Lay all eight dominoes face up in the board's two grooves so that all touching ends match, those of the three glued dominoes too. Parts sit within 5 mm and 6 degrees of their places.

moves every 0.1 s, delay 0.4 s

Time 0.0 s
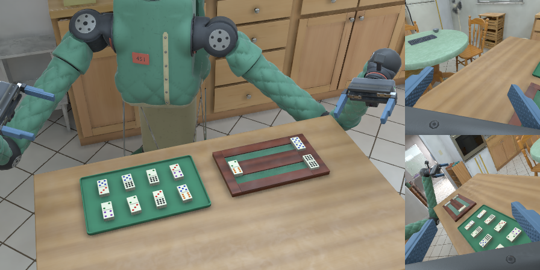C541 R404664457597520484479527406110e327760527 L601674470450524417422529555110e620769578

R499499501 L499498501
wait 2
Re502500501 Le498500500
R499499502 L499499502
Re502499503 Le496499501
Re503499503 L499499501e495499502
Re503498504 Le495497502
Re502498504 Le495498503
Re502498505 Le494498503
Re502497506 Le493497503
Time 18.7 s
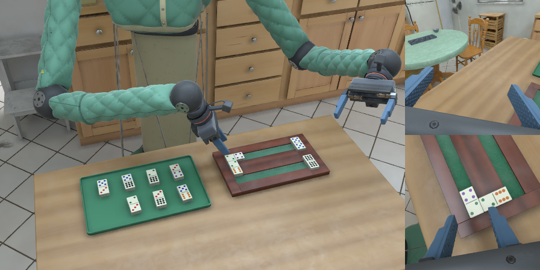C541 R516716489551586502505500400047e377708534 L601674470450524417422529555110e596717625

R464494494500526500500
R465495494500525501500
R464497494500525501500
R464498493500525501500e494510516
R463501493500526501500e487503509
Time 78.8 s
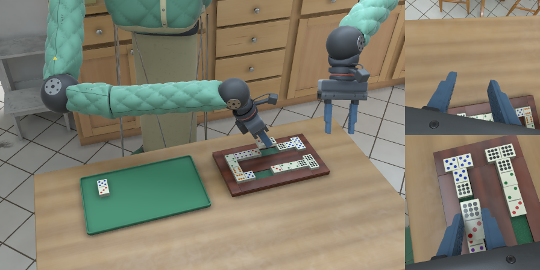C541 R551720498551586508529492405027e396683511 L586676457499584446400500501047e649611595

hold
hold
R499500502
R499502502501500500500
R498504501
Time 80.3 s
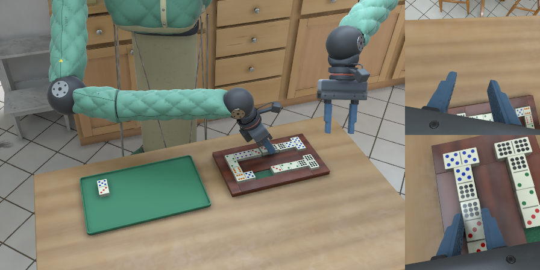C541 R553727499551586509530492405027e399686513 L586675457499584446400500501047e649610595

R500500501507500502520
R500499501
hold
hold
R498498501500500500500
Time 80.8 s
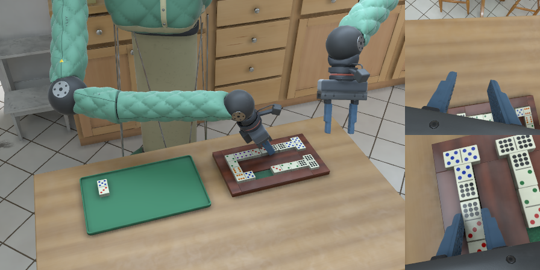C541 R552728499549586513531497405027e400686513 L586675457499584446400500501047e649610595

hold
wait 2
R496490500
R489482498500501500500
R475475495500503500500
R461472492500507500500
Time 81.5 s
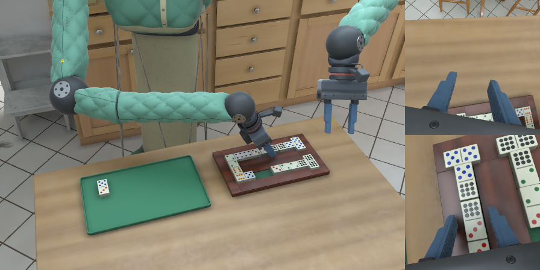C541 R552729499549586516531500405047e401686513 L586675457499584446400500501047e649610595

R450473489500515500500
R444477487500521500500
R440481486501524501500e449503510
R441485486501525501500
R441488486500525501500
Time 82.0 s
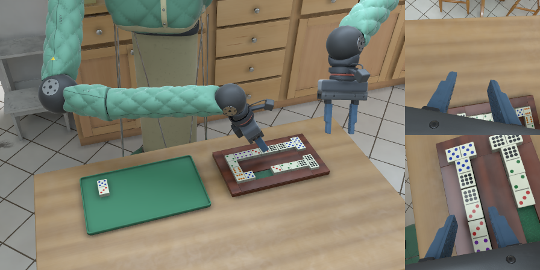C541 R543720497549586513526500403047e391683511 L586676457499584446400500502047e649610595

R439490485500525501500
R438491485500525501500
R437493485500526501500
R436494485500526501500
R437496485500525500500
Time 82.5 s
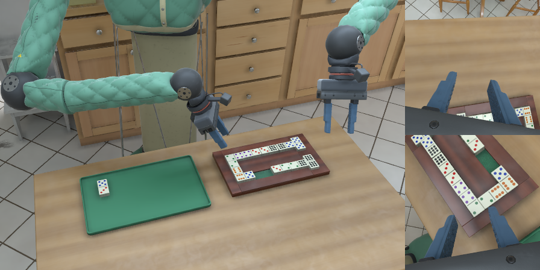C541 R514711489550586493484501401047e363684516 L586675457499584446400500502047e649610596

R436498485500525501500
R437499485500525501500
R436501484500526501500
R436504484500525501500
R436507484500525501500
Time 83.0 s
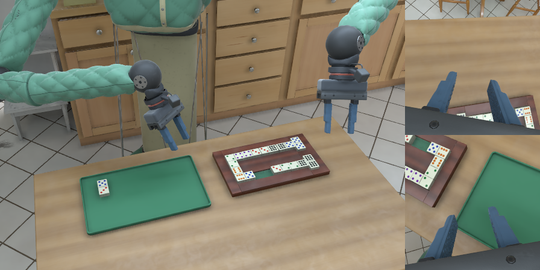C541 R481708481541587472442501418047e339685527 L586675457499584446400500502047e649610596

R438511484500524501500
R444517484500519501500
R453521485500512500500e480498518
R469522488500506500500
R484519492
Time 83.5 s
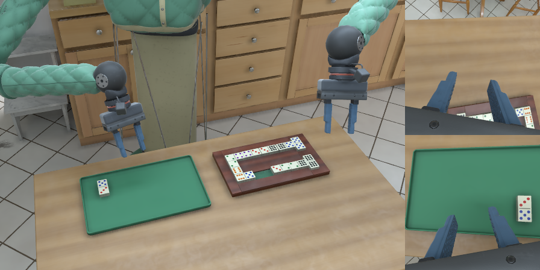C541 R449709472524587457413500451047e320686541 L586675457499584446400500501047e649610596

R495511497
hold
hold
hold
hold
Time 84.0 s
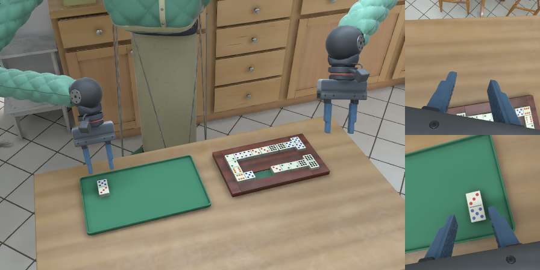C541 R429720464515587454405500470047e311686550 L586675457499584446400500501047e649610596

R499506497
R500514493
R501518491
R502517491
R501514493
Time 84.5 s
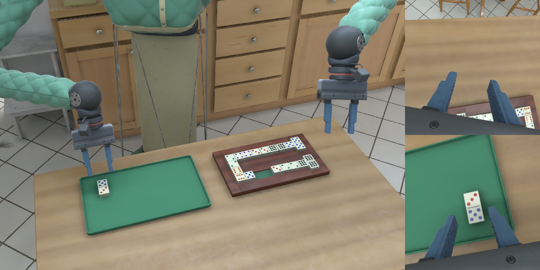C541 R429721464515587454405500470047e311686551 L586675457499584446400500502047e649610596

R501508496
R500503498
hold
hold
R499498501500500500472
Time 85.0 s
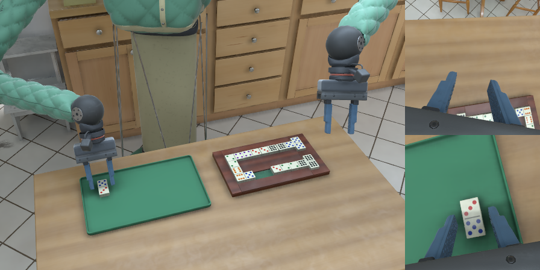C541 R430730459515588454405500470047e313689550 L586676457499584446400500501047e649610596

hold
hold
hold
hold
hold
hold
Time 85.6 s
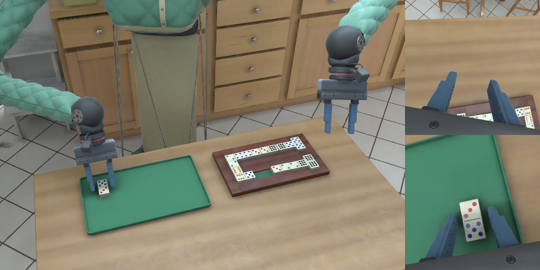C541 R430730459515588454405500470034e314689550 L586675457499584446400500501047e649610596

hold
R502491503
R507481505500499500500
R520473506500496500500
R533471507499492500500
R547473508499485500500e525494471
R554476509499479501500e528492468
R557481508499476501500e530492468
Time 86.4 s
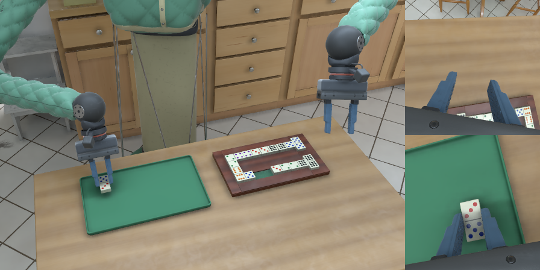C541 R432726460515588454405500469027e314689549 L586675457499584446400500501047e649610596

R557485508499475500500e532494470
R556487508499475500500e533493470
R556489508499475500500e536493471
R558491508498475500500e539493471
R558492508498475500500
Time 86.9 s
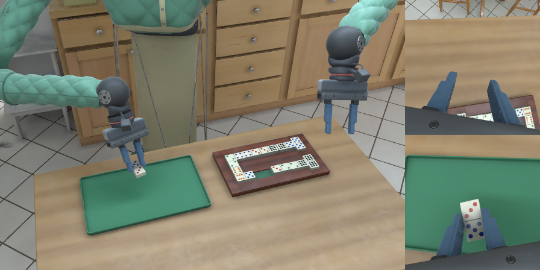C541 R458714464528587459420498440027e326686536 L586676457499584446400500501047e649610596

R558494508499475500500
R556495508499476500500
R556497508499476500500
R557499509498475500500
R556501508498475500500
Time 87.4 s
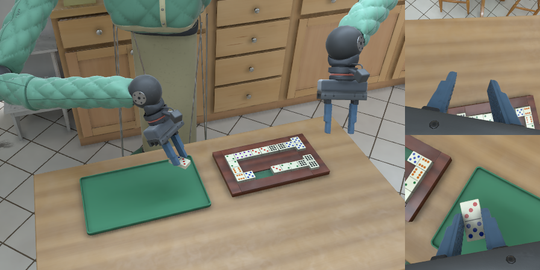C541 R488710467542587473454495411027e344682522 L586676457499584446400500501047e649610596

R556503508499475500500
R556506508499475500500
R554509507498477500500
R550516507498482500500
R543520506499488500500
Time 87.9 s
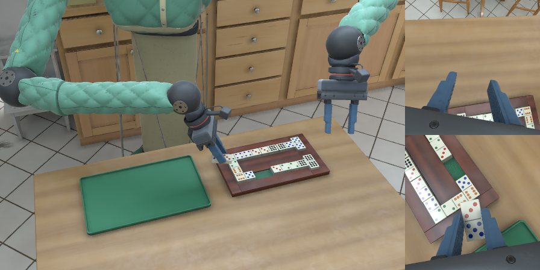C541 R518711471549587492497493400027e367677510 L586675457499584446400500501047e649610596

R527521504500494500500
R513519502
R503510501499500500500
hold
R499498501
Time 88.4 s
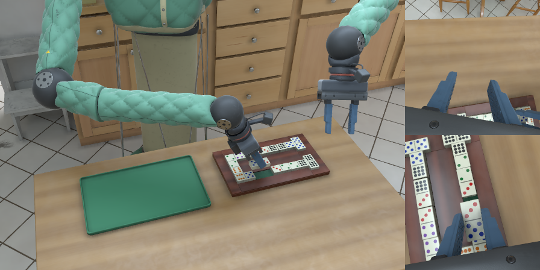C541 R544719474549587508529492405027e393675506 L586676457499584446400500501047e649610596

hold
R499499501
R499500501
R498502500
R498503500
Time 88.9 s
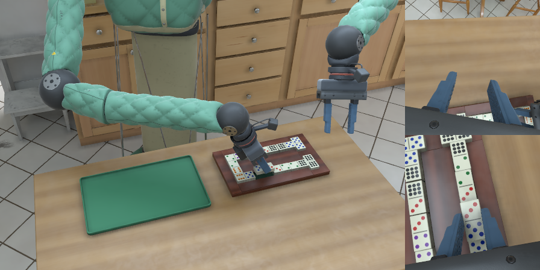C541 R546723475548587507530491405027e398677507 L585675457499584446400500501047e649610595

R499504501
R499504502
R499504501
R499503501
R499502502
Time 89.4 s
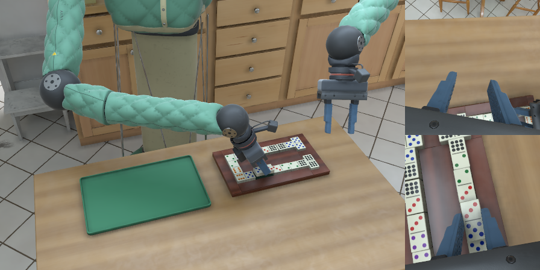C541 R546725474548587507530491405027e398677507 L586675457499584446400500501047e649610596

R499500503
R498499503
R498500503501500501500
R499501501503500501500
R500501501505500502500
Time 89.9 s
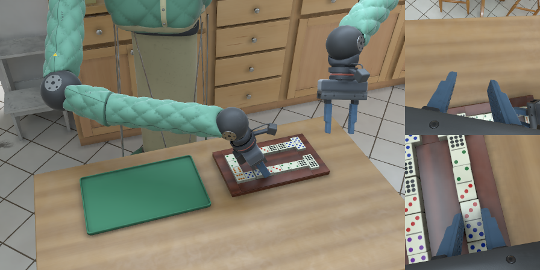C541 R546728474548587507530491405027e398678508 L586675457499584446400500501047e649610595

R500500500507500502520
hold
hold
hold
hold
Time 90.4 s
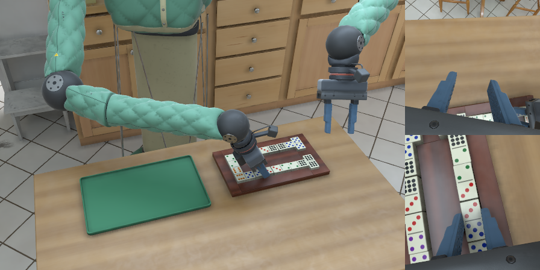C541 R546728475547588512530497405027e399678508 L586675457499584446400500501047e649610595

hold
R497489503
R493479505500501500500
R488467509500506500500
R483460514500512500516e482495497
R477454521500519500500e475496498
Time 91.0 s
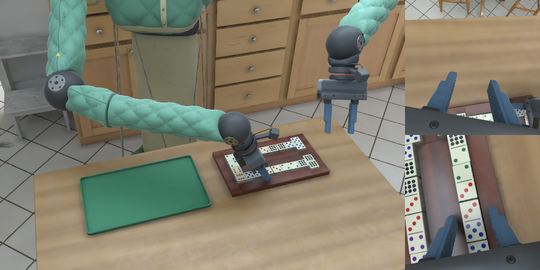C541 R546729475546588514530500405047e400678508 L586675457499584446400500501047e649610595

R474453525500522500532e474496499
R472451528500524500500e475495499
R472454528501524500516e480497500
R473459528501522500500
R475464526500519500515
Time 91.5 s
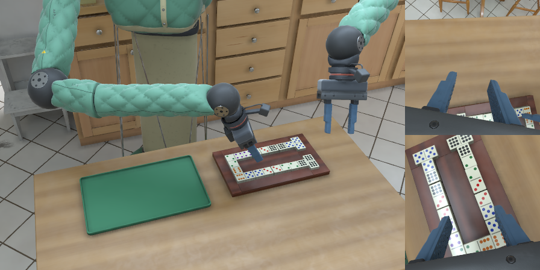C541 R538710481548588504510500400073e390675506 L586675457499584446400500502047e649610596

R480473522500512500500
R485482516
R491490509
R496496504500500501500
hold
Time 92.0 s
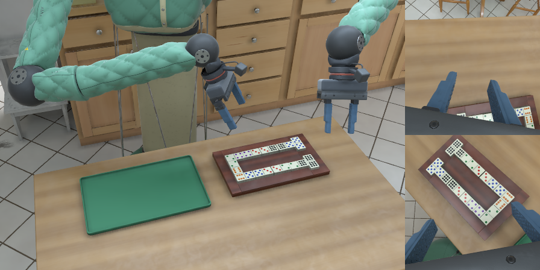C541 R524689494547587486472500404110e377673506 L586675457499584446400500501047e649610596

hold
hold
hold
hold
hold
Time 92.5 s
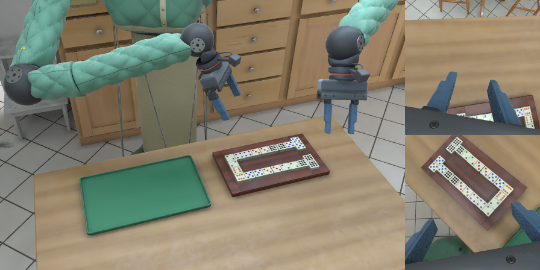C541 R521686497546588485470500405110e375672506 L586676457499584446400500501047e649610595

hold
hold
hold
hold
hold
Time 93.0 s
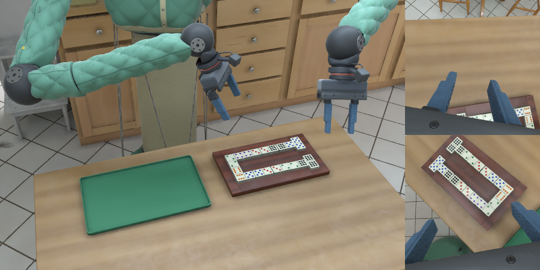C541 R521686497546588485470500405110e375672506 L586675457499584446400500501047e649610595

hold
hold
hold
hold
hold
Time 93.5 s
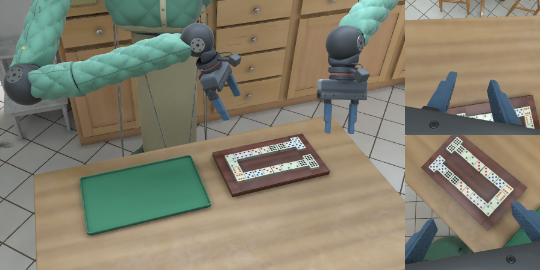C541 R521686497546588485470500405110e375672506 L586675457499584446400500501047e649610595

done
